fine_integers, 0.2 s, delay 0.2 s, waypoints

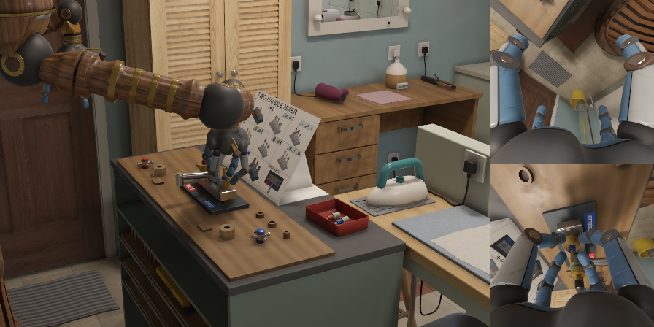R 660 -27 112, 0 21 -98, -56 81 18, 41, tips 0 -30 179, 30 0 179, 0 30 179, -31 0 179. L 342 487 283, 0 0 -100, 0 -100 0, 195, tips 0 110 179, 110 0 179, 0 -110 179, -110 0 179. Base. Camera -133 -1830 884, 40 85 -35, 90 -43 -1
65984,-2652,11219,-9012,29262,3153,4116,0,-3041,17869,3038,1,17886,-21,3035,17885,-3083,-27,17882,34247,48653,28280,31398,6,-34,19540,0,10975,17883,10983,0,17879,-2,-10981,17880,-10981,0,17880,0,0,0

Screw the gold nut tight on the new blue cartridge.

65997,-2771,11269,-19059,23130,2516,4056,0,-2982,17883,2997,2,17893,-21,2988,17882,-3094,-30,17878,34244,48722,28257,31406,8,-20,19540,0,10974,17883,10983,0,17879,-2,-10981,17880,-10981,0,17880,-59,-31,1
